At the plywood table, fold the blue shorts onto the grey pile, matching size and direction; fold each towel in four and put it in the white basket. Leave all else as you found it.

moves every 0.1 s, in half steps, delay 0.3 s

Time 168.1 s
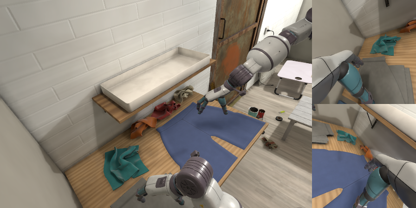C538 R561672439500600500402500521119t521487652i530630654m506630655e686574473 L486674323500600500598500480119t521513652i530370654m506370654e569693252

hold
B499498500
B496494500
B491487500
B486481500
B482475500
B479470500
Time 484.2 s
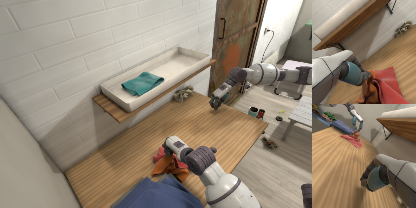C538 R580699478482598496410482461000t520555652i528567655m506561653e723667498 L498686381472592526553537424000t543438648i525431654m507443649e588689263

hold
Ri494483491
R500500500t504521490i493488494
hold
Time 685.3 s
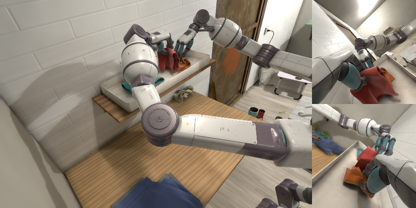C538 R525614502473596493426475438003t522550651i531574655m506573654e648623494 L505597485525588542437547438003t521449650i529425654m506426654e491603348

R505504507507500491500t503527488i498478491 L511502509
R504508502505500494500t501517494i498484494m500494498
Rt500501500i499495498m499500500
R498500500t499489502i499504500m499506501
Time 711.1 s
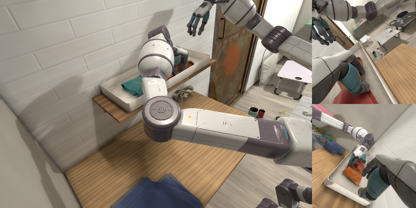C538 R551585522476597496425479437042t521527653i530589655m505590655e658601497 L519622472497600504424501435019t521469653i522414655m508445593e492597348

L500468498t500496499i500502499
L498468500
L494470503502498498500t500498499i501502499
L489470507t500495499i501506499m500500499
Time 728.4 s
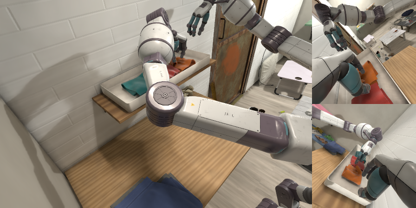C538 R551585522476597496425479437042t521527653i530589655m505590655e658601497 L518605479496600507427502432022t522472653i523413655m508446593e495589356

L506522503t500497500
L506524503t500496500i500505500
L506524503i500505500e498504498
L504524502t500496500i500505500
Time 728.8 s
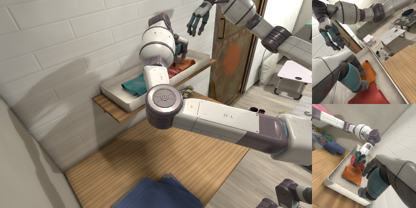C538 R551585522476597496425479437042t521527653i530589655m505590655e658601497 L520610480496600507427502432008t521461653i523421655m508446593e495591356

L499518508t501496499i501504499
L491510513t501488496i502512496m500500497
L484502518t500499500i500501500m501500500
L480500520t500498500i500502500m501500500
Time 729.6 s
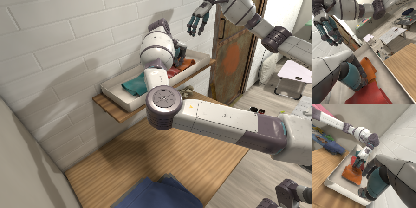C538 R551585522476597496425479437042t521527653i530589655m505590655e658600497 L518616484497600506427502432000t522453652i525432654m509446592e495594358

L480500520t501491497i501509497m500500496
L480500520
L480500522500500500500m500500496
L480502522t501495499i501504499m500500496
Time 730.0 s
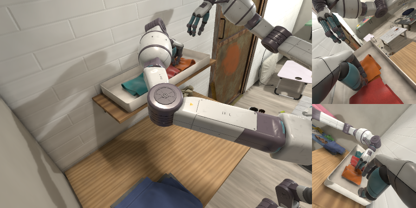C538 R551585522476597496425480437042t521527653i530589655m505590655e658601497 L514616488497600506427502432000t522452652i525433654m508446592e496594362

L480502520t500496499
L480502520i500503499m501500496
L480500520t500497499m501500496
L478500522t500499500i500501500
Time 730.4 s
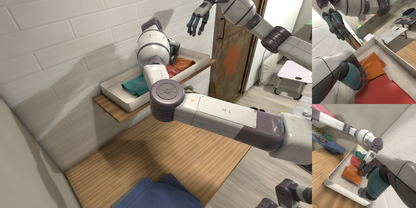C538 R551585522476597496425479437042t521527653i530589655m505590655e658601497 L510616492497600506427502432000t522450652i525434653m508445586e498593367

L482494518t500501500i500499500m500499499
L487486513m500500502
L489476505t500501500i500499500m499500504e507482507
L494472503m500501504
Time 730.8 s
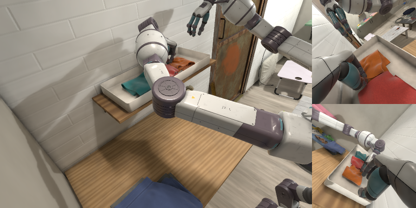C538 R551585522476597496425480437042t521527653i530589655m505590655e658601497 L505616496497600506427502432000t522451652i525434654m509445581e500594372

L494470501t500503501i499497501m500501509
L496476502i499496501m500499508
L492476497m499499507
L493480489502500498500t500502500
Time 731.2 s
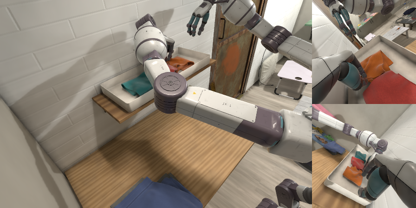C538 R551585522476597496425479437042t521527653i530589655m505590655e658600497 L503612498497600506427502432000t521452652i525432654m509446584e501591375

L492482481504500496500t500502500i500499500
L492484477504500496500i500499500
L492484477504500496500t500502500i500498500
L494486479503500494500
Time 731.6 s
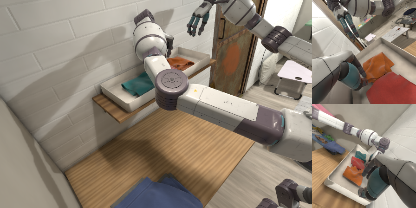C538 R551585522476597496425479437042t521527653i530589655m505590655e658600497 L502607498497600507427503432000t521455653i524429655m508445593e502589376

L494486479503500494500
L494488479503500494500t500501500i499498500e492498477
L494486477504500496500t500501500
L492486477504500496500i500499500
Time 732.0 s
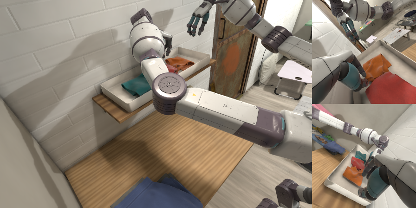C538 R551585522476597496425479437042t521527653i530589655m505590655e658600497 L500604493500599510427507432000t521457653i524427655m508445593e500590371

L494484479504500496500t501502500i500499500
L494488479502500496500i500499500
L494488481503500494500i499498500
L494488481503500494500t500501500i500498500
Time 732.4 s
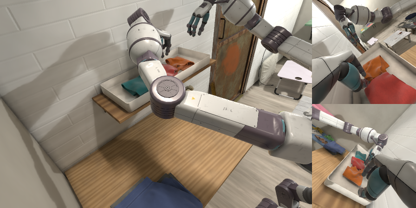C538 R551585522476597496425479437042t521527653i530589655m505590655e658601497 L499601489503599513427511432002t521458653i524426655m508445593e498590366

L496488481502500496500t500502500i500498500
L494488479504500496500
L494488479504500496500
L494488481502500496500t500501500i500498500
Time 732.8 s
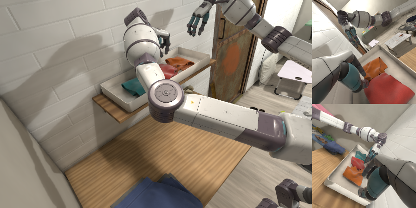C538 R551585522476597496425479437042t521527653i530589655m505590655e658601497 L498598485506599515428515432004t522459653i524424655m508445593e496591362

L496486483502500496500t500501500
L496488483502500496500
L495492485502500496500
hold
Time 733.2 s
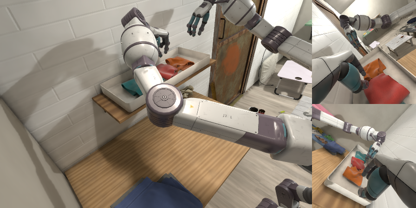C538 R551585522476597496425479437042t521527653i530589655m505590655e658601497 L497596481509598518428518433007t522461653i524423655m508445593e495592358

hold
hold
L507506507498500502500e502492502
L513512511498500504500t500499500i500502500m500501499
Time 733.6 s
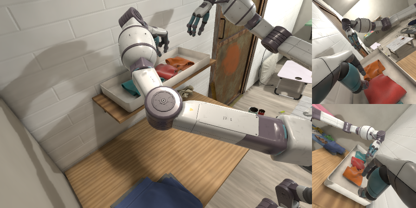C538 R551585522476597496425479437042t521527653i530589655m505590655e658601497 L497594478511598519429521433008t521462653i524422655m508445593e494592355

L515514514498500504500t501492498i501508498m501501497
L513516513498500504500t500498500i500502500m500501500
L514514516498500502500t500497499i500503499m500500499
L514514516498500504500t500494498i500506498m500500497
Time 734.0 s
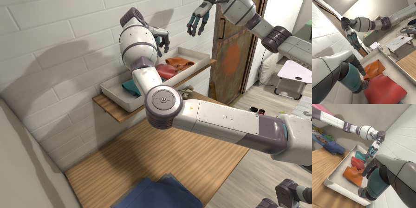C538 R551585522476597496425479437042t521527653i530589655m505590655e658600497 L498595479510598518429520433008t521462653i524422655m508445593e495591356

L515514514498500504500t500501501i500499501m500499501
L515514514496500504500t500500501i500501500m500500501
L515516514t501491498i502509497m500500499
L514516516498500504500t500501501i500499501m500500501
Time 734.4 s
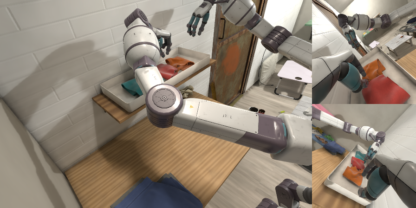C538 R551585522476597496425479437042t521527653i530589655m505590655e658600497 L501598482507598517428517432000t522456651i524428653m508446591e495592358

L514518516498500504500t499501500i499497501
L516516516496500504500t500497500i500501500m500500499e505496511
L516516516496500504500t500501501i500499501m500500501e507490513
L516516516498500504500t500497499i500503499m500500499
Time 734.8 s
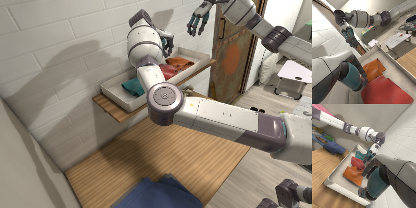C538 R551585522476597496425479437042t521527653i530589655m505590655e658600497 L504601485505599514428514432000t522452651i525433652m508446591e496592360

L516518516498500504500t499503501i499496501m500500502
L516514516498500504500i500499501
L517520514496500504500t500496499i500504499m500500499
L513524509496500504500t500501501i500499501m500500501
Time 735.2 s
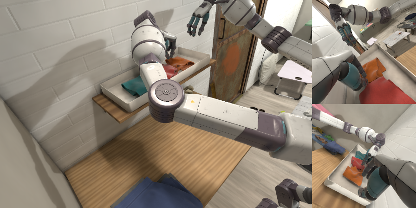C538 R551586522477597496425479437042t521527653i530589655m505590655e658601497 L507605488502599511428510432000t522454652i525430654m508446592e497591363

L511526507498500504500t500499500i500501500m500500501
L510528505498500504500t501493498i501508498m500500498
L510528503498500504500t500501500i500500501m500499500
L510528503496500504500t500502501i500498501m500500501
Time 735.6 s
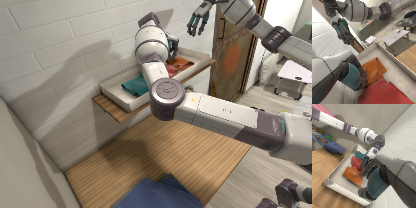C538 R551585522476597496425479437042t521527653i530589655m505590655e658601497 L510609491500600509427506432000t522452652i525431654m508446592e498592366

L515522495m500500502
L518512486e494498481
L520504478
L521500474
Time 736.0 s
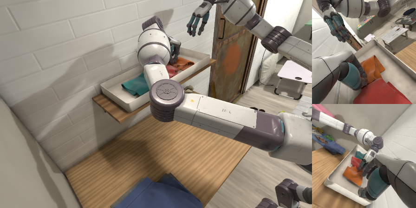C538 R551585522476597496425479437042t521527653i530589655m505590655e658601497 L512615491497600506427502432000t521453653i525431655m508445593e497593366

L523504474500500500500
L520502478
L518498482
L514492483
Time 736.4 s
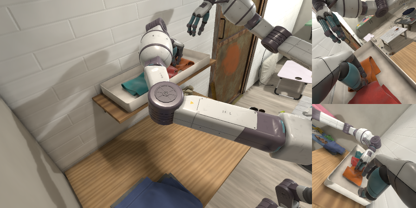C538 R551585522476597496425479437042t521527653i530589655m505590655e658601497 L516616488497600506427502431000t521454653i525430655m508446593e496593362

L510482485
L503474488
L501470492e503482494
L499472492t500501500i500499500
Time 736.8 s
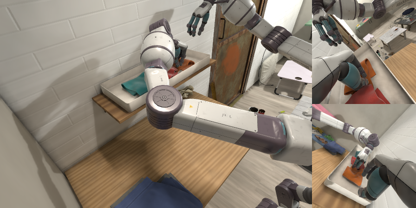C538 R551585522476597496425479437042t521527653i530589655m505590655e658601497 L520616484496600506427502431000t521454653i525430655m508446593e495594358

L491476489502500498500
L483480488504500496500
L479482488505500494500t500502500i499498500
L479482488503500494500t500501500i499499500
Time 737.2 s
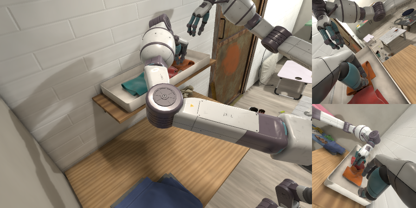C538 R551585522476597496425479437042t521527653i530589655m505590655e658600497 L520610481496600506427502431000t521454653i525430655m508446593e495591357

L479484488503500494500t500502500i499498500
L481482488504500496500t500501500i500499500
L481482488504500496500t500502500i500498500
L481482488504500496500t500501500i500499500
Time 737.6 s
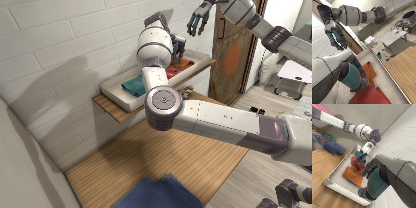C538 R551585522476597496425479437042t521527653i530589655m505590655e658601497 L517606479500600509427506431000t521456653i524428655m508446593e494592354

L481484488504500496500t500502500i500498500
L481484488504500496500i500499500e497498486
L483484490503500494500t501502500i500498500e499496490
L483484490503500494500i500499500e499498490
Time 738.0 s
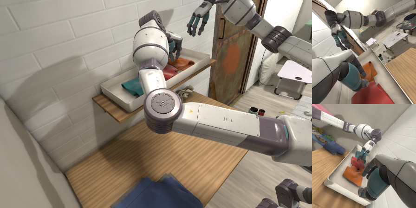C538 R551585522476597496425479437042t521527653i530589655m505590655e658601497 L513603477503599512428510432001t521458653i524426655m508446593e493593351

L483486490504500496500t500502500i499498500
L483486488504500496500t500501500i500499500
L483486488502500496500t500502500i500498500
L483486488502500496500t500501500i500499500
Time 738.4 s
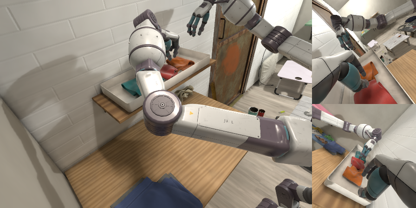C538 R551585522476597496425479437042t521527653i530589655m505590655e658601497 L509599474506599515428515432004t522460653i524424655m508446593e493592348

L485486490502500496500t500502500i500498500
L485486490504500496500t500501500
hold
hold
